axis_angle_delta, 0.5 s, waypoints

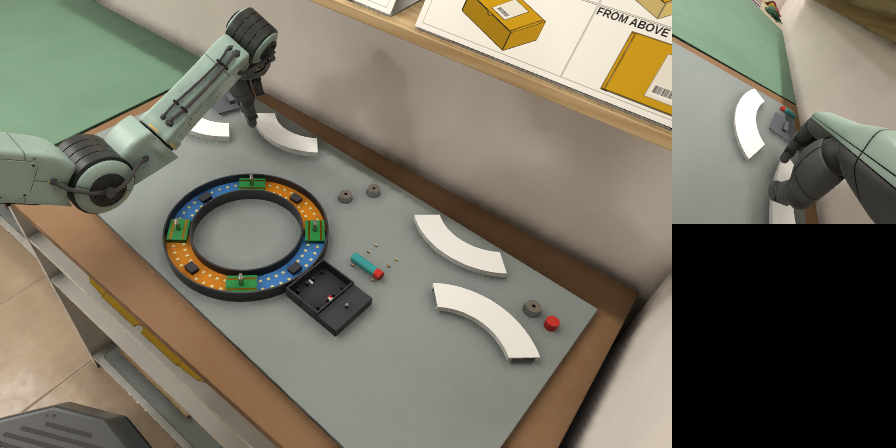R 727 -291 847, 7 -12 -99, 81 58 -1, 19, tips 19 29 149, 20 82 150, 8 52 89, -13 48 80. Base. Camera -176 -660 1510, 68 12 -72, 22 -97 5

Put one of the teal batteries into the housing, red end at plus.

position: 10.7 8.9 0.0; rotation: -0.52 -0.50 0.70 14.2; gripper: 0.8; thumb: 0.0 0.5 -0.1; index: 0.1 -0.6 -0.1; middle: 0.0 0.0 -0.1; ring: 0.0 0.0 -0.2
base: 0.0 0.0 0.0
